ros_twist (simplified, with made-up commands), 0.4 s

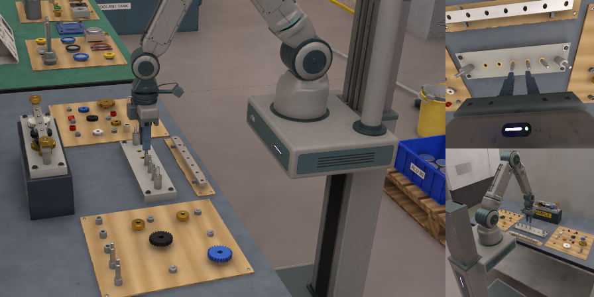R 489 -22 92, 0 0 -100, -5 100 0, 24. Base. Camera 768 1485 870, -28 -84 -46, -96 29 5

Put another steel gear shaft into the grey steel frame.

twist: {linear: {x: 0.080, y: 0.221, z: 0.009}, angular: {x: 0.00, y: 0.00, z: 0.00}}
gripper: {position: 0.024}
cmd_vel: {linear: {x: 0.000, y: 0.000}, angular: {z: 0.000}}
